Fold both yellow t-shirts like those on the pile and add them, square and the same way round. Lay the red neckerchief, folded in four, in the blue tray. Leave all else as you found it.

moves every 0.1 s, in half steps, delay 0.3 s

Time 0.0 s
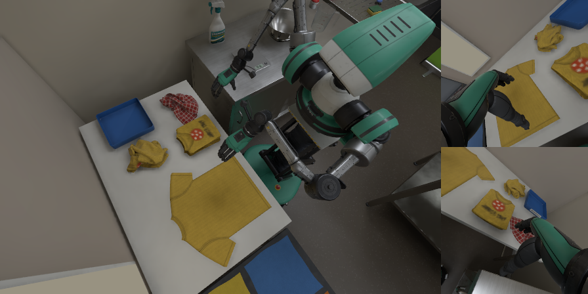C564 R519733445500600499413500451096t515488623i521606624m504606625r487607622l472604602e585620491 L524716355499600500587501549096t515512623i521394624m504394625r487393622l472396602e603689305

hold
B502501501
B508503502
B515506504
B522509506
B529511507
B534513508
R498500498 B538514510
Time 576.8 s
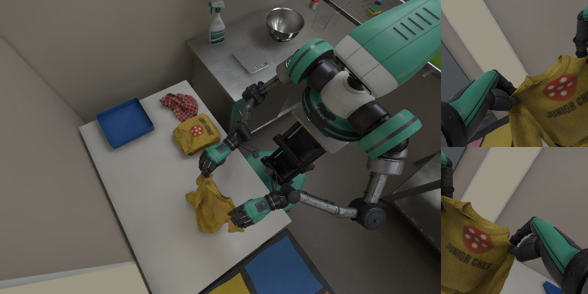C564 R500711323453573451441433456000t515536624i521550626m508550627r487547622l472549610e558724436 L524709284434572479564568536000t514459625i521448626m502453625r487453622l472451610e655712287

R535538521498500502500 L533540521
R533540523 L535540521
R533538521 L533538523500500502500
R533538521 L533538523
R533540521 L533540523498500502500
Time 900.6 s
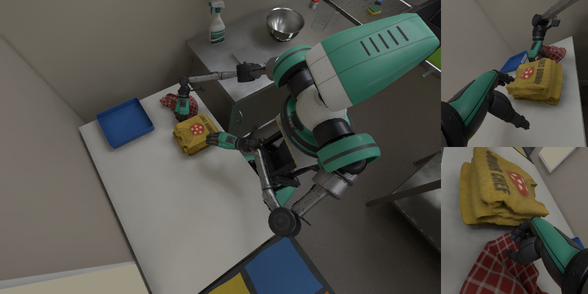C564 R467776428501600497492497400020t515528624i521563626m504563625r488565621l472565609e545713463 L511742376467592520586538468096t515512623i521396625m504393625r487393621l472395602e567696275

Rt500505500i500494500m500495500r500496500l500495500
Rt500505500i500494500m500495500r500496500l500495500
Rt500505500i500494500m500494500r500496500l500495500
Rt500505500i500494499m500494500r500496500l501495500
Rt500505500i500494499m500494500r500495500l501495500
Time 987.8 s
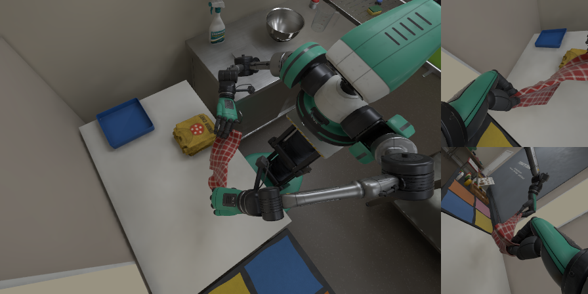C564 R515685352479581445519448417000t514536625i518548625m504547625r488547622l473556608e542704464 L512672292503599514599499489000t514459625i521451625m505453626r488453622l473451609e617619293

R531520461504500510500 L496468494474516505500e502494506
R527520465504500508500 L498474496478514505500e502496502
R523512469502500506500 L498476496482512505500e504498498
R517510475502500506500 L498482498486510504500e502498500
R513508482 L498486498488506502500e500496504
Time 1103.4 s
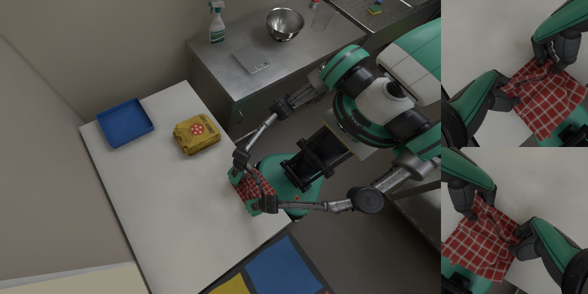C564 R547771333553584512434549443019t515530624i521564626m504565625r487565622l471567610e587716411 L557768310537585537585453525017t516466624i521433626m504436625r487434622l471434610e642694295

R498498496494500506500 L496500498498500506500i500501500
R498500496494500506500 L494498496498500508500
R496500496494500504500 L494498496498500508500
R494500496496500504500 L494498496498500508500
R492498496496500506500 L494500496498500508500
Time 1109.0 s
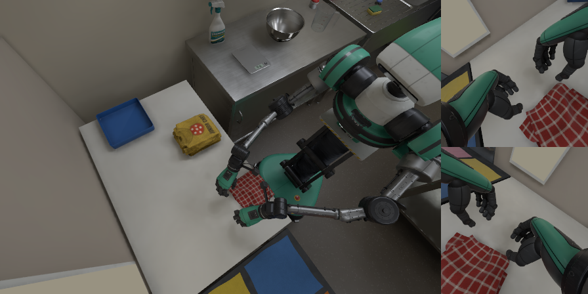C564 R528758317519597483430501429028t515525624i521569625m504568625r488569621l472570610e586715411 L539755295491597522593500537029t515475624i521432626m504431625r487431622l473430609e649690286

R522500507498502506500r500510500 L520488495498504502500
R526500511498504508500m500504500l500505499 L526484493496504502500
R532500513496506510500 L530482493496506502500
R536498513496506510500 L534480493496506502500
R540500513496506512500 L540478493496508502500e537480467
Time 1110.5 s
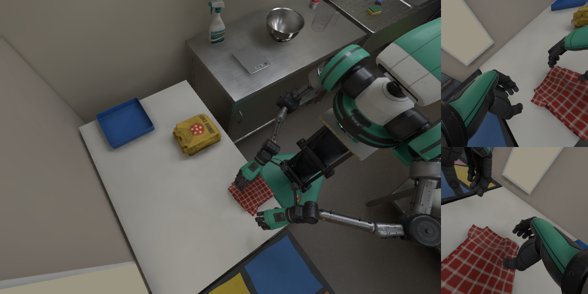C564 R548758325490596474424476440065t515507624i521586625m504587625r488587622l473587610e604731431 L562743289488598514597509522029t515475624i521432626m504431625r487431622l473430609e674683268

R538504513496510510500 L544484493496508504500
R540506513498508510500 L544484493496508504500
R538508513498508512500 L546484493496508504500
R538508513498510512500 L546484493496508504500
R538510511496510510500 L546486493496508502500
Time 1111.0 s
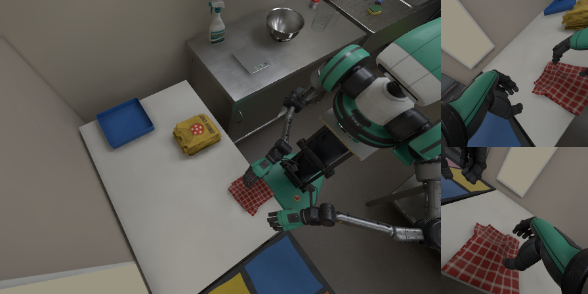C564 R558758329476593471422464448065t515507624i521586625m504587625r488587622l473587610e617736436 L575738286485598511598513514029t515475624i521432626m504431625r487431622l473430609e689679264

R536512509496510510500e540504511 L546486495496508502500
R532514509498510512500 L546486495496508504500
R526514509498510512500 L546488495496508504500
R524516507498510510500e522502507 L546490495496508504500
R520516505496510510500e508500506 L546488497496508504500
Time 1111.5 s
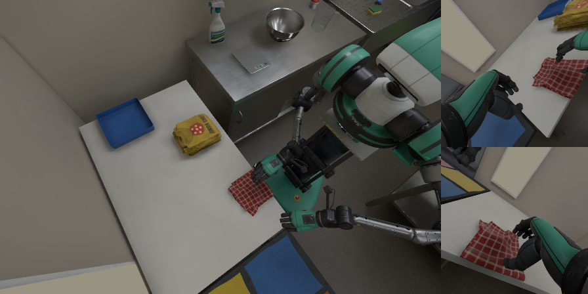C564 R567760332464589472422455456065t515507624i521586625m504587625r488587622l473587610e629737439 L587734285483598507598517507029t515475624i521432626m504431625r487431622l473430609e702676264

R514516504496510510500e504500502 L546490497496508504500
R510518500498508510500e500500496 L548490496498506504500
R504518498498508508500e496502492 L552492496498506502500
R502520498498508508500e492502490 L556492496498506502500
R502522496500508508500e490502488 L560492496496506504500
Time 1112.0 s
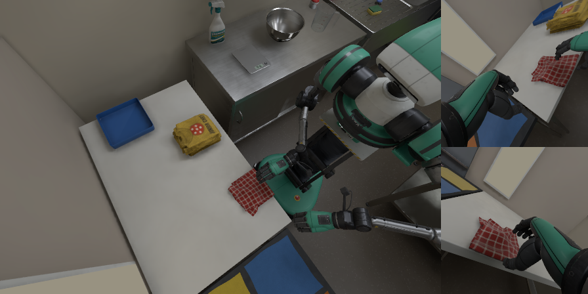C564 R572764334453584474423447464065t515507624i521586625m504587625r488587622l473587610e633738440 L599732283479598505598521499029t515475624i521432626m504431625r487431622l473430609e716672266

R500526496500508508500e488500486 L558492498496506504500
R500528498500508506500e487500484 L554494500496506502500
R500530498498508506500e488500486 L542496501498504502500
R500530498498508506500e490500486 L530496499498504502500
R498526500500506506500 L516498499498504502500
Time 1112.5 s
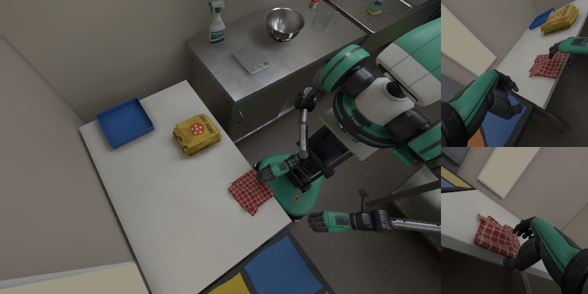C564 R573770333445580477425440470065t515507624i521586625m504587625r488587622l473587610e630738437 L614730282476597503597525493029t515475624i521432626m504431625r487431622l473430609e732667272

R500524500 L506500500
R502522500
R502520502
R502514502
R502508502
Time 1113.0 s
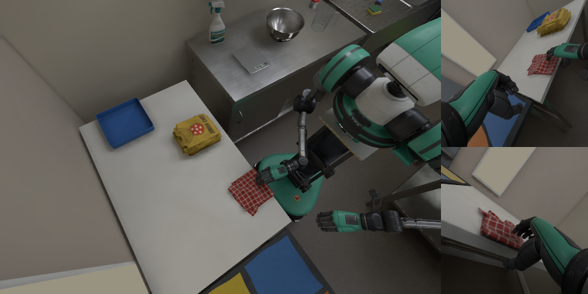C564 R573776333440578479427437474065t515507624i521586625m504587625r488587622l473587610e629738434 L619729282474597502596526490029t515475624i521432626m504431625r487431622l473430609e736665274

hold
R500500500
hold
hold
R500500500
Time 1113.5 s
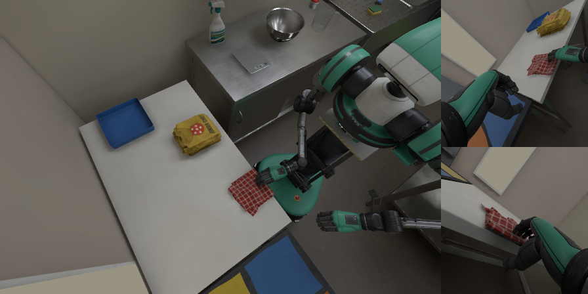C564 R573780333441578479427437474065t515507624i521586625m504587625r488587622l473587610e629738434 L619729282474597502596526490029t515475624i521432626m504431625r487431622l473430609e736665274

R502500500
R504502502
R508502504498500500500
R508500506
R508500506
R508500506
R510500506
R510500506
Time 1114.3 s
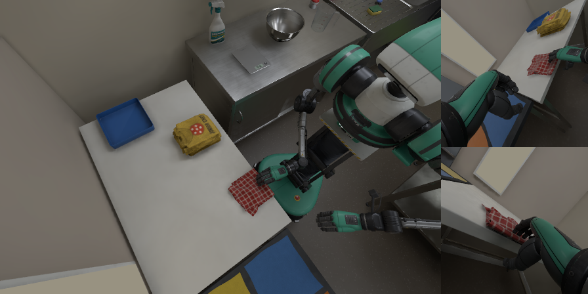C564 R575780334441578479427437474065t515507624i521586625m504587625r488587622l473587610e630738435 L619729282474597502596526490029t515475624i521432626m504431625r487431622l473430609e736665274

R510500506
R508500506
R508500506
R508500506
R510500508
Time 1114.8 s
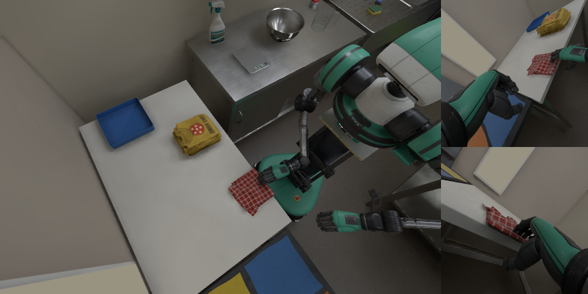C564 R577780335441578479427437474065t515507624i521586625m504587625r488587622l473587610e631738436 L619729282474597502596526490029t515475624i521432626m504431625r487431622l473430609e736665274

R510500508
R508500506
hold
R502500502
hold
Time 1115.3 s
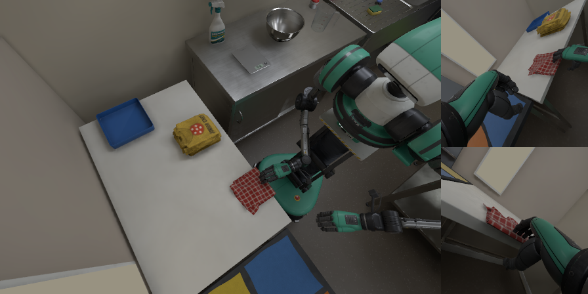C564 R580780337441578479427437474065t515507624i521586625m504587625r488587622l473587610e632738438 L619729282474597502596526490029t515475624i521432626m504431625r487431622l473430609e736665274

hold
hold
R496492498502500498500t500508500i500494500m500494500r500494500l499498499
R492488496504500498500t500513500i500489500m500489500r500489500l499492499
R492486498508498496500t500513500i500488500m500488500r500488500l500491499
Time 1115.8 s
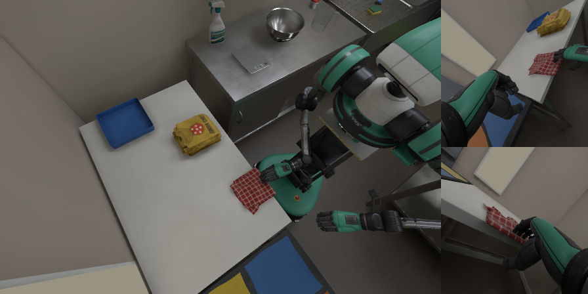C564 R580780338441578479427437474065t515507624i521586625m504587625r488587622l473587610e632738438 L619729282474597502596526490029t515475624i521432626m504431625r487431622l473430609e736665274

R494488500510496496500t500511500i500488500m500488500r500488500l500490500
R494488500512494494500t500508500i500495500m500495500r500495500l500494500
R494490498514494492500t500502500i500495500m500494500r500495500l500495500
R494488496516494491500t500502500i500497500r500496500l500496500
R494490498518494491500i500498500m500499500r500494500l500493500
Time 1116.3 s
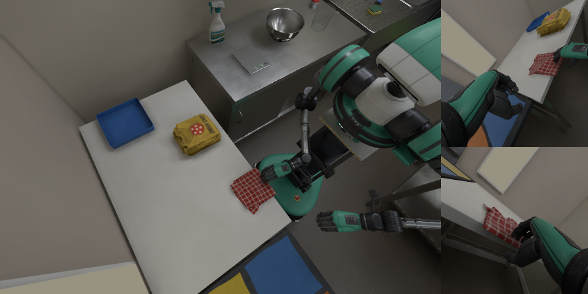C564 R578777337444581483425442468032t515523624i521571625m504571626r488571622l472574609e631738439 L619729282474597502596526490029t515475624i521432626m504431625r487431622l473430609e736665274

R494490498516494491500t500509498i500495499m500498499r500494500l500493500
R494492496516494491500t500499500i500499500m500499500r500501500l500499500
R496494496514494494500t500505499i500496499m500497499r500497500l500497500
R496496498512494494500t500498501i500502500m500501500r500503500l500503500
R496498500508496496500m500501500
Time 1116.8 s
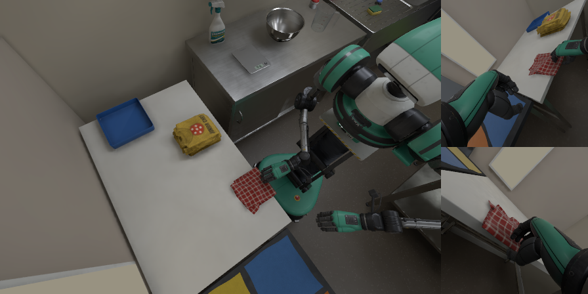C564 R577775337452587492423454456023t515529623i521566625m504567625r488565622l472567609e630738437 L619729282474597502596526490029t515475624i521432626m504431625r487431622l473430609e736665274

R498500500506498498500
R500502500
Rt500499500
R500502500
hold
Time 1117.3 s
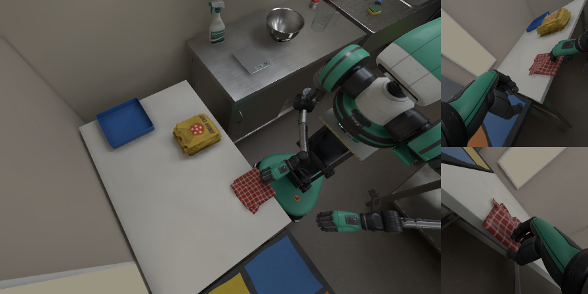C564 R576775337455589497423459450025t515527624i521567625m504567625r488568622l472569609e629738436 L619729282474597502596526490029t515475624i521432626m504431625r487431622l473430609e736665274

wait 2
R498498498t500505500i500497500m500496500r500495500l500495500
R496498496
R496498496i500496500m500495500r500495500l500495500
R496498496t500504500i500496500m500495500r500495500l500495500
R496498498m500495500r500495500l500495500
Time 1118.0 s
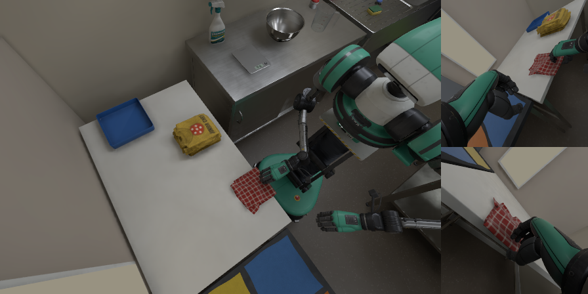C564 R576775336455589497423459450022t515529624i521566625m504565625r487565622l472567609e629738436 L619729282474597502596526490029t515475624i521432626m504431625r487431622l473430609e736665274

R496496498t500504500i500496500m500495500r500495500l501495500
R496496498500498500500t500504500i500496500m500495500r500495500l501495500
R496494498t500504500i500496500m500495500r500495500l500495500
R496494498t500504500i500496500m500495500r500494500l500495500
R496496498t500505500i500496500m500495500r500494500l500495500
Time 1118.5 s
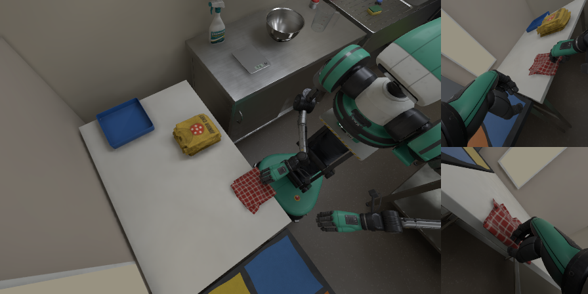C564 R575775336455589497423459450009t515534624i521560625m504557625r487557622l472559609e628738435 L619729282474597502596526490029t515475624i521432626m504431625r487431622l473430609e736665274

R498496498t500505500i500496500m500495500r500494500l500495500
Rt500506500i500495500m500494500l500496500
Rt500507499i500495500
Rt500506499i500494499
Rt500504498i500493498
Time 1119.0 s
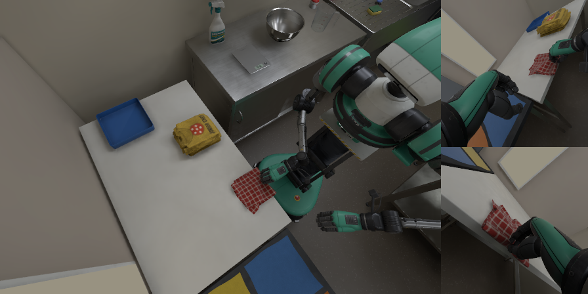C564 R574774335455589497424459450000t515538625i521555626m504551626r487548622l472551609e628738435 L619729282474597502596526490029t515475624i521432626m504431625r487431622l473430609e736665274

Rt500513496m500494497
Rt501522492i499490496m501492496
Rt502529488i498487494m501491495
hold
hold
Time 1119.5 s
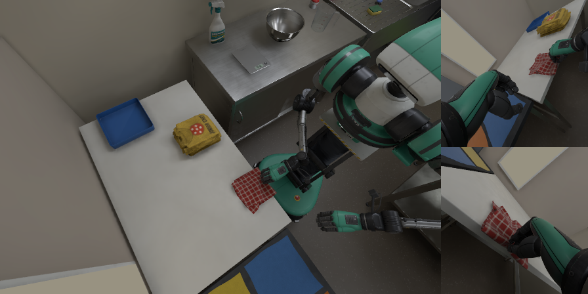C564 R574774335455589497424459450000t516538626i521552626m504549627r487547622l472549609e628738435 L619729282474597502596526490029t515475624i521432626m504431625r487431622l473430609e736665274

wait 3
R500498500
R500496500
R498492500
R498486500
R500482500
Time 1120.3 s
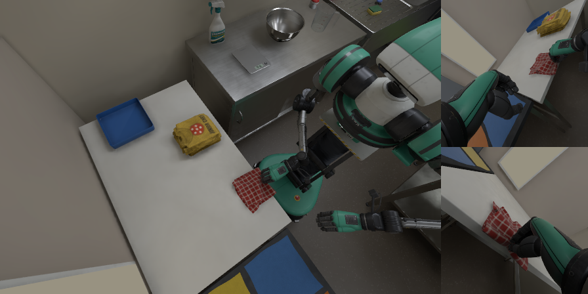C564 R574773335455589497424459450000t515540625i519552626m504548626r487547622l472549609e628738435 L619729282474597502596526490029t515475624i521432626m504431625r487431622l473430609e736665274

R500480500
R498480498498502500500
R498480498
R498480500500500500500e492500498
R498478500e490500500
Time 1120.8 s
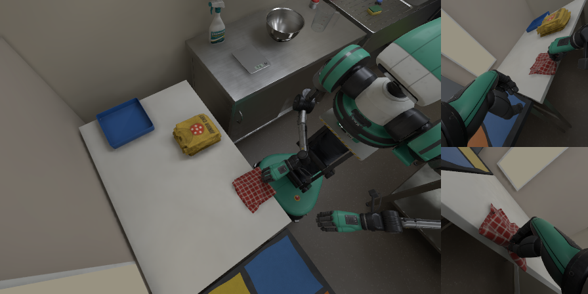C564 R574770335455589497424459450000t515540625i519552626m504548626r487547622l472549609e628738435 L619729282474597502596526490029t515475624i521432626m504431625r487431622l473430609e736665274

R498480500
R498480498
R500482498e490498496
R500484498e484496499 L502500500
R498490500e488498500
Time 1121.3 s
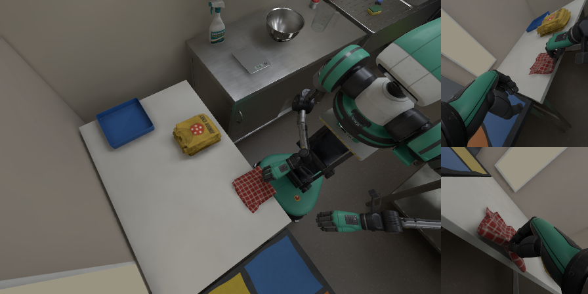C564 R573764335455589496423459450000t515540625i519552626m504548626r487547622l472549609e627738434 L619729282474597502596526490029t515475624i521432626m504431625r487431622l473430609e736665274

R498492500e494500498
hold
hold
hold
hold
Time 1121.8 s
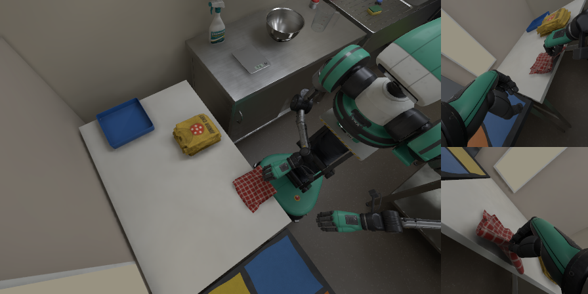C564 R573761334455589496423459450000t515540625i519552626m504548626r487547622l472549609e624738434 L620729282474597502596526490029t515475624i521432626m504431625r487431622l473430609e736665274

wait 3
R500498500
R500496500
R500490500
R500486500
R498480498
R496476498
R496472496
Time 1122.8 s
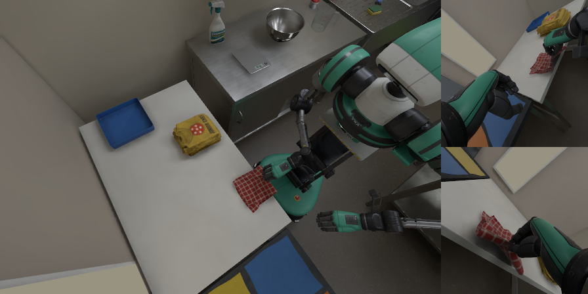C564 R573760334455589496423459450000t515540625i519552626m504548626r487547622l472549609e624738434 L620729282474597502596526490029t515475624i521432626m504431625r487431622l473430609e736665274

R494472496
R494470496e484496491
R494472496502500500500e476494493
R492472496e472494491
R490474494e474494491
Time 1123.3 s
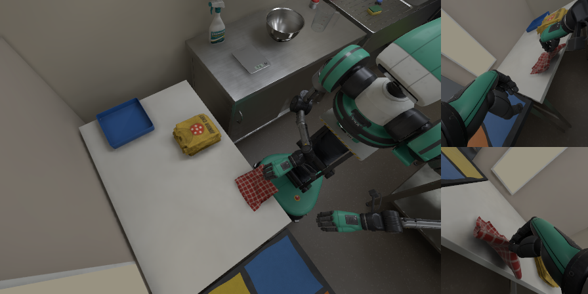C564 R572753333455589496423459450000t515540625i519552626m504548626r487547622l472549609e622737432 L620729282474597502596526490029t515475624i521432626m504431625r487431622l473430609e736665274

R488472492e480496489
R488472492
R488474492
R490478492
R490482492e484496491
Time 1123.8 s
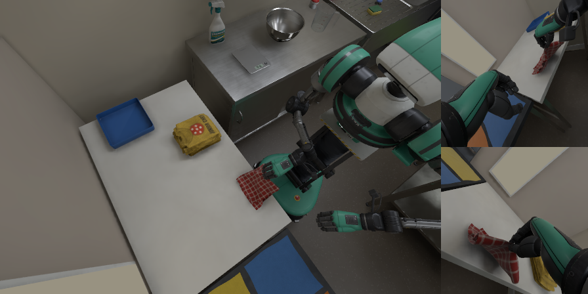C564 R569746332455589497423460450000t515540625i519552626m504548626r487547622l472549609e616736428 L620729282474597502596526490029t515475624i521432626m504431625r487431622l473430609e736665274

R492486494e478492495
R494492498e476492499
R496496498e480494501
R498498500e488496500
hold
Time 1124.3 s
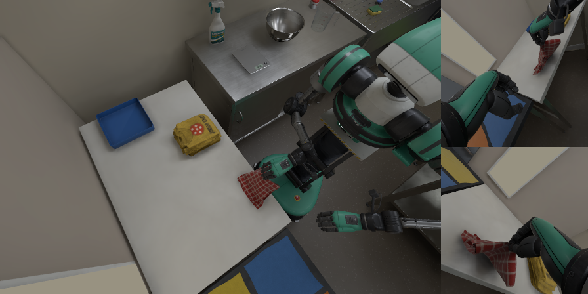C564 R567741330455589497423460450000t515540625i519552626m504548626r487547622l472549609e613735426 L620729282474597502596526490029t515475624i521432626m504431625r487431622l473430609e736665274

hold
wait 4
R498498500
R498494498
R496490496
R494488496498500502500
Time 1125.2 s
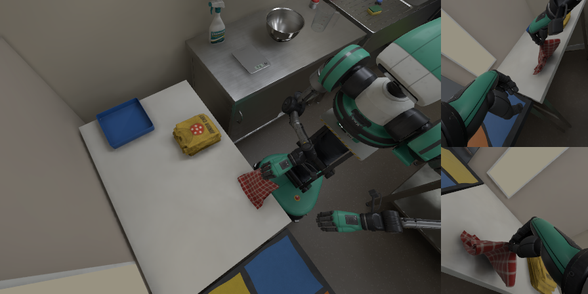C564 R566741330455589497423460450000t515540625i519552626m504548626r487547622l472549609e611734426 L620729282474597502596526490029t515475624i521432626m504431625r487431622l473430609e736665274

R492484494
R490478492
R486474490500500502500
R486470490498500502500
R484468491498500502500e472488489
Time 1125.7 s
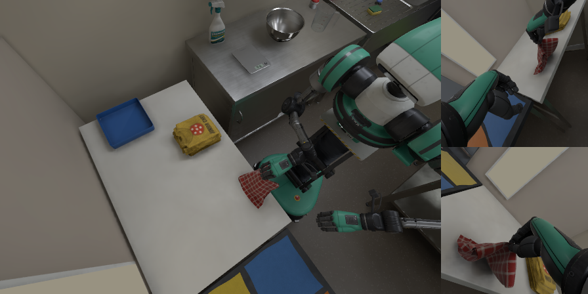C564 R565738328454589496424459450000t515540625i519552626m504548626r487547622l472549609e609733424 L620729282474597502596526490029t515475624i521432626m504431625r487431622l473430609e736665274

R484466491498500502500e458480491
R482464493498500504500e466482489
R484464493e480488487
R484464493498500502500
R486464492498500504500
